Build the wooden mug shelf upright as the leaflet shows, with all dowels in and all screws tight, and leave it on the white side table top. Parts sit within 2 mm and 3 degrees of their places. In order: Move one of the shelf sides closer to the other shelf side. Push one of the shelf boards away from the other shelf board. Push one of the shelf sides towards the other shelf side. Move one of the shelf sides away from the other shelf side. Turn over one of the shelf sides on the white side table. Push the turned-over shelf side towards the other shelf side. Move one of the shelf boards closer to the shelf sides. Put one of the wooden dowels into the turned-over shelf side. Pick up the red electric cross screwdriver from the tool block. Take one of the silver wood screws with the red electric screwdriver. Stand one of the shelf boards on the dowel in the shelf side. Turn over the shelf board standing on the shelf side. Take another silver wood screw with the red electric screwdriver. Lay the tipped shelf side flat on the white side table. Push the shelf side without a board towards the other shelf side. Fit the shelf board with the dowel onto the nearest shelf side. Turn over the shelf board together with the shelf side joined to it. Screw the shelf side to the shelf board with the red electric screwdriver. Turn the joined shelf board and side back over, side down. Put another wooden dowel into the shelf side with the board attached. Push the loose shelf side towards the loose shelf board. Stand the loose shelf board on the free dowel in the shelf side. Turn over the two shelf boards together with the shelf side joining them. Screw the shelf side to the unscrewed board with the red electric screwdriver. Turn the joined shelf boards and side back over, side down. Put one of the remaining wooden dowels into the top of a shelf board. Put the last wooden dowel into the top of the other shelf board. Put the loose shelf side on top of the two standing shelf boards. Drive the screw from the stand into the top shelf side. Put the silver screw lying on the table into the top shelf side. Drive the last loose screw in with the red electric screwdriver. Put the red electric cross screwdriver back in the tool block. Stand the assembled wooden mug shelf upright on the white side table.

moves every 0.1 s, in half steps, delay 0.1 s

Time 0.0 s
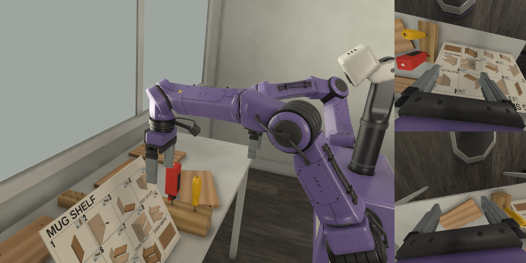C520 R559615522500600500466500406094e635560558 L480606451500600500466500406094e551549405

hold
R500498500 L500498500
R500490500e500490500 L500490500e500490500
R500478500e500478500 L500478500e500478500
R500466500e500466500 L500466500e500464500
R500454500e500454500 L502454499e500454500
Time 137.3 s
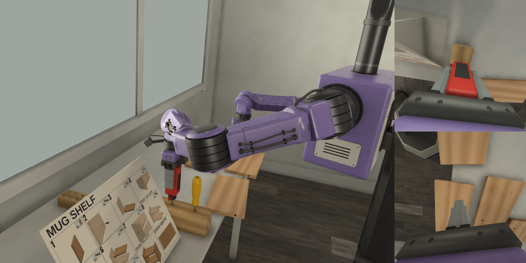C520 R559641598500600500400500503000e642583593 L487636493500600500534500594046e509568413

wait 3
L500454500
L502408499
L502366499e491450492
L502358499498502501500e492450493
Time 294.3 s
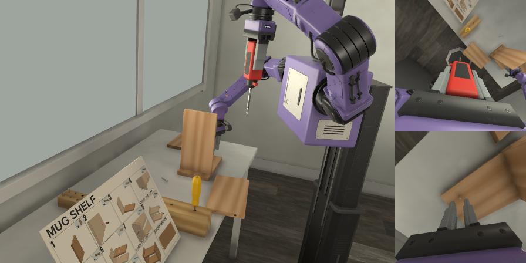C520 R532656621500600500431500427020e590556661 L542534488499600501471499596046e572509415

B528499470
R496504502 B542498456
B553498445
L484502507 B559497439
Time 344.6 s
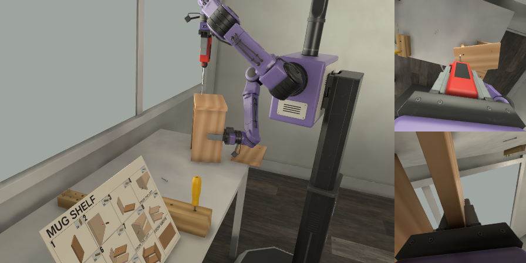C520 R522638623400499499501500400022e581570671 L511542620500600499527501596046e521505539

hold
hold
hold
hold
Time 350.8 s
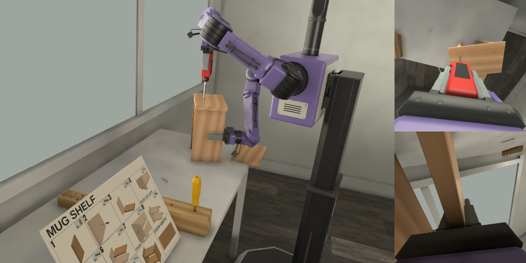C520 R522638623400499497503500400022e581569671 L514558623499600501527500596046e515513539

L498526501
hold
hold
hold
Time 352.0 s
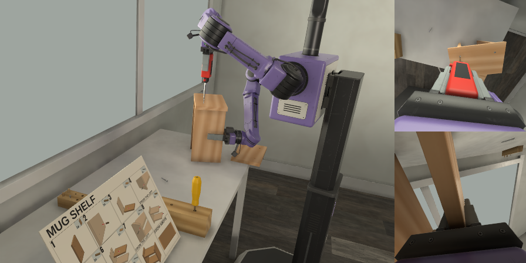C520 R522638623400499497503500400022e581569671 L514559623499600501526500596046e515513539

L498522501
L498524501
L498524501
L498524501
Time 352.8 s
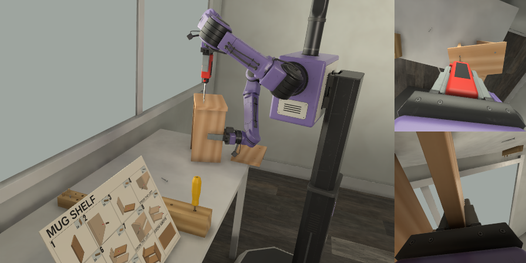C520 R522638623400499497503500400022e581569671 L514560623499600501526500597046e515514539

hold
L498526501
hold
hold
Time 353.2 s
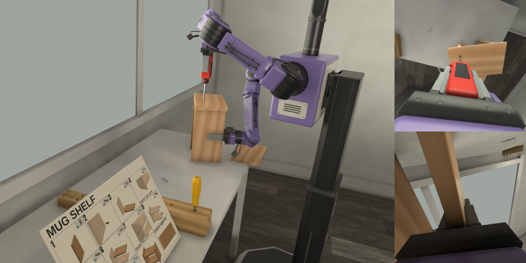C520 R522638623400499497503500400022e581569671 L514560623499600501526500597046e515514539

hold
L498526501
hold
hold
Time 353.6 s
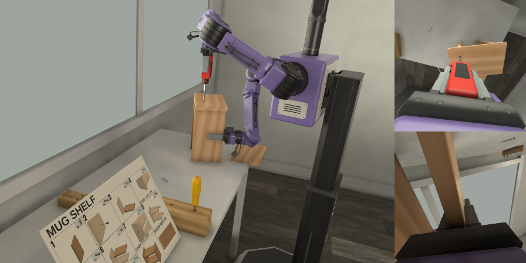C520 R522638623400499497503500400022e581569671 L514561623499600501526500597046e515514539

hold
L498526501
hold
hold
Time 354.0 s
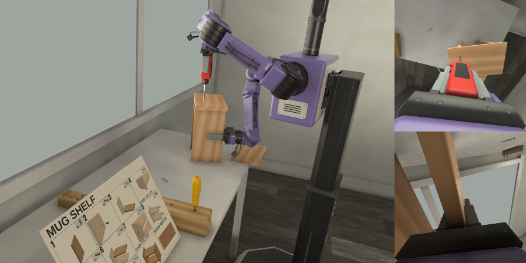C520 R522638623400499497503500400022e581569671 L514561623499600501526500597046e514514539

L498526501
hold
hold
L498526501
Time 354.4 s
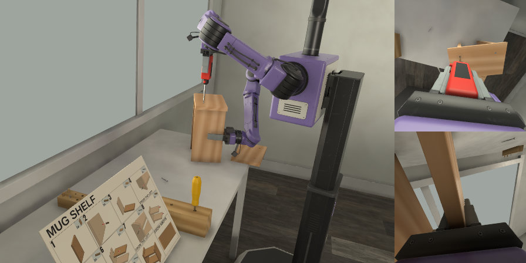C520 R522638623400499497503500400022e581569671 L514561623499600501526500597046e514514539

hold
L498526501
hold
L498526501
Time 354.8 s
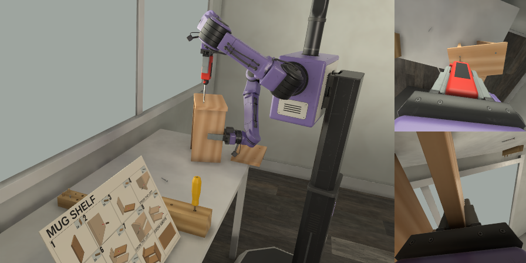C520 R522638623400499497503500400022e581569671 L514561623499600501526499597046e514515539

L498526501
L498526501
L498526501
L498526501
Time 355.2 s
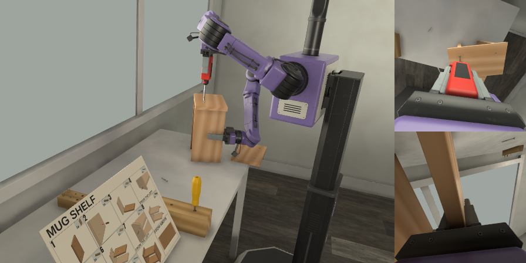C520 R522638623400499497503500400022e581569671 L514562623499600501526499597046e514515539

L498526501
L498526501
L498526501
hold
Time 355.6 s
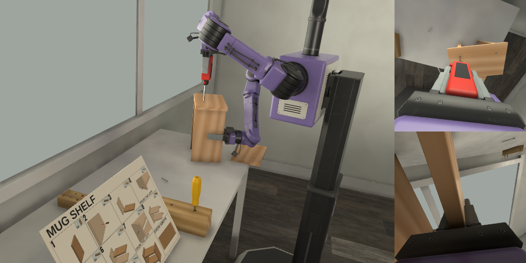C520 R522638623400499497503500400022e581569671 L514562623499600501526499597046e514515539

L498526501
L498528501
hold
L498526501
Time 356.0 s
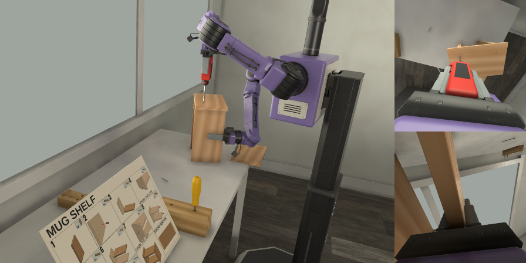C520 R522638623400499497503500400022e581569671 L514562623499600501525499597046e514515539

hold
hold
L498526501
hold
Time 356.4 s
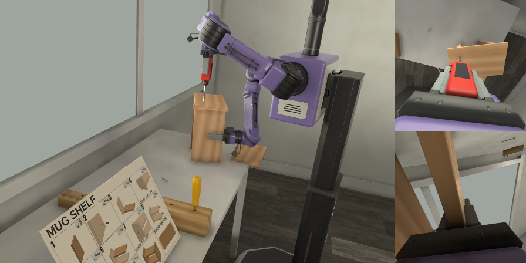C520 R522638623400499497503500400022e581569671 L514562623499600501525499597046e514515539

L498526501
hold
L498528501
hold
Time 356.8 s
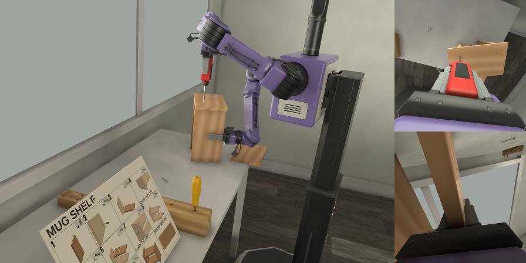C520 R522638623400499497503500400022e581569671 L514563623499600501525499597046e514515539

hold
hold
hold
hold
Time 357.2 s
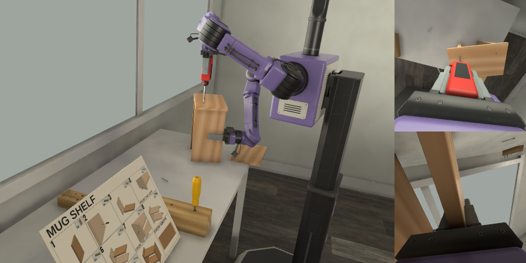C520 R522638623400499497503500400022e581569671 L514563623499600501525499597046e514515539

hold
hold
L498526501
hold
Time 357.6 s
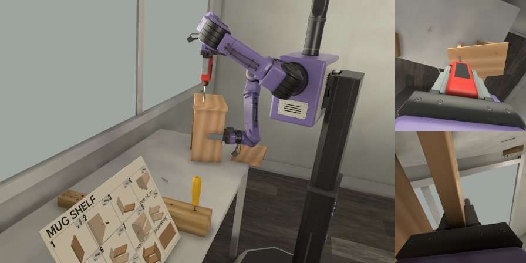C520 R522638623400499497503500400022e581569671 L514563623499600501525499597046e514515539

L498528501
hold
hold
hold
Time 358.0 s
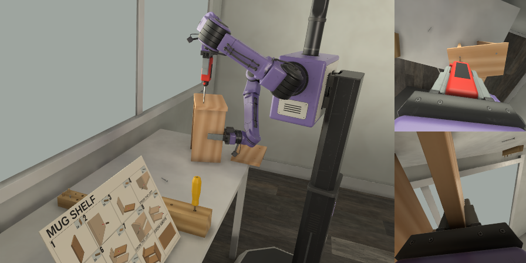C520 R522638623400499497503500400022e581569671 L514563623499600501525499597046e514515539

hold
hold
hold
hold
hold
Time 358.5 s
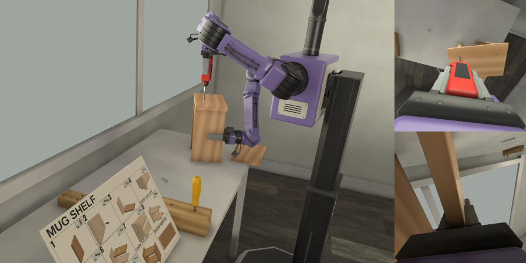C520 R522638623400499497503500400022e581569671 L514563623499600501525499597046e514515539

hold
hold
hold
hold
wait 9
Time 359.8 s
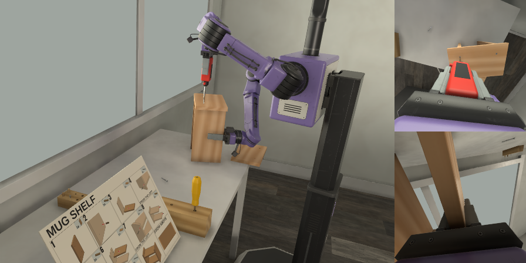C520 R522638623400499497503500400022e581569671 L514563623499600501525499597046e514515539

hold
hold
hold
L497510502
L497496502
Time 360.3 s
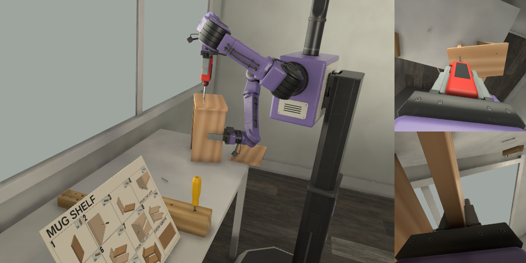C520 R522638623400499497503500400022e581569671 L514563623499600501525499597046e514515539

L498492501
R498502501
hold
hold
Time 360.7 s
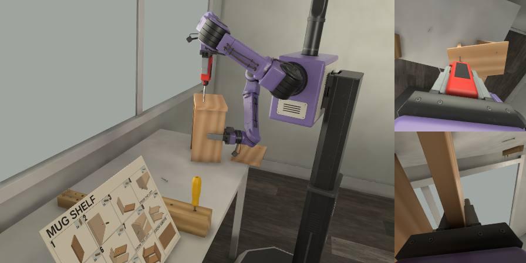C520 R522638623400499497503500400022e581569671 L514563623500600500527500596046e514515539

hold
hold
hold
hold
L498502501
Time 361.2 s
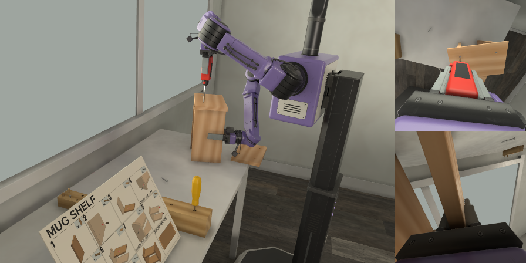C520 R522638623400499497503500400022e581569671 L514562623500600500527500596046e514515539

L498506501
L498510501
L500512500
L500512500
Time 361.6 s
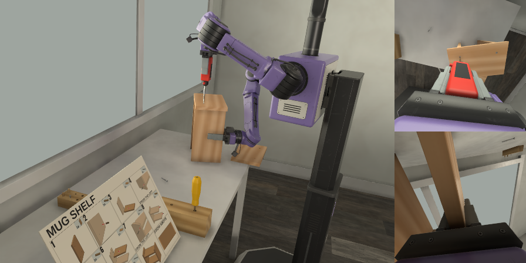C520 R522638623400499497503500400022e581569671 L514563623499600501527500596046e514515539

L500516500
hold
hold
hold
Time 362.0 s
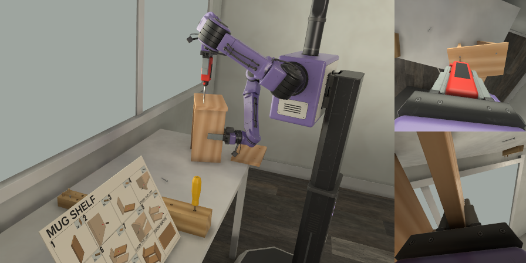C520 R522638623400499497503500400022e581569671 L514563623499600501525499597046e514515539

hold
hold
hold
hold
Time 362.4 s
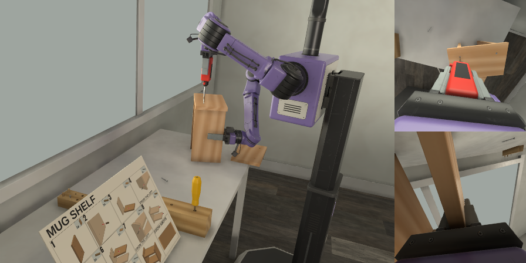C520 R522638623400499497503500400022e581569671 L514563623499600501526499597046e514515539

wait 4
L498516501
L498522501
L498526501
L498528501
hold
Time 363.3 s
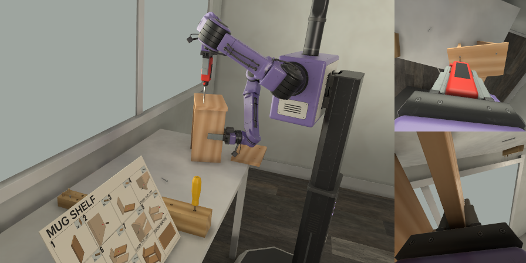C520 R522638623400499497503500400022e581569671 L514563623499600501525499597046e514515539

L497530502
hold
hold
hold
